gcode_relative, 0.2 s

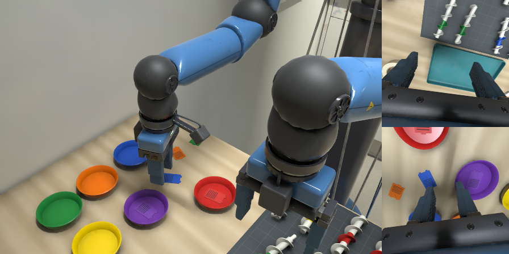R 502 -230 861, 0 0 -100, 94 33 0, 38. L 571 46 976, 0 0 -100, 0 100 0, 94. Camera 892 134 1400, -63 -46 -62, -60 80 1

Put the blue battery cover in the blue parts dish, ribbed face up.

T1 G91 G1 X-25.9 Y-4.5 Z-6.0 A0.1 B-0.3 C6.3 S38.0
T2 G91 G1 X0.1 Y0.0 Z0.0
